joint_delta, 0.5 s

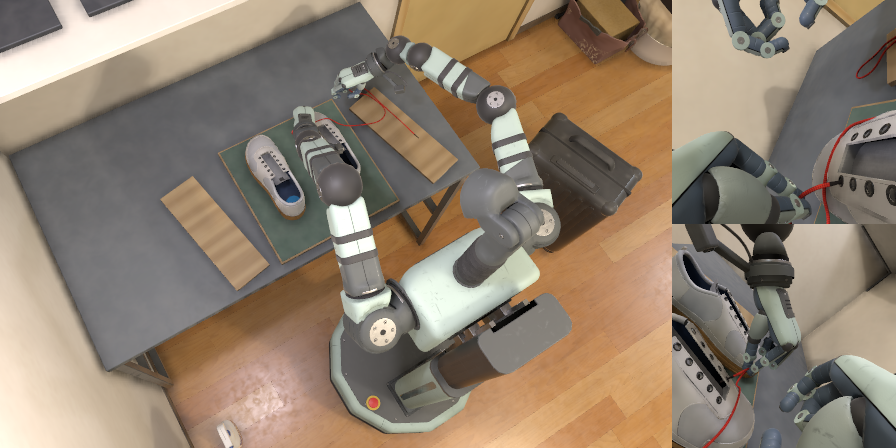R joints 102 24 63 51 18 -52 -96, 647 -84 913, 4 30 -95, 26 92 30, 10, tips 15 23 91, 14 55 92, 5 36 62, -8 34 56. L joints 126 -11 7 86 -7 12 -15, 650 36 864, 27 -1 -96, -85 47 -25, 0, tips 13 -34 106, 14 -43 105, 5 -37 56, -8 -35 50. Torso joints 640. Base. Camera -35 455 2260, 26 -23 -94, -52 -85 6

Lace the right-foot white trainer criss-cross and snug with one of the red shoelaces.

R513528512573514566521492t500505500i501494500m500500500r500500500 L429569471400330398389500t501490497i501507498m500500500r500500500 B500500500
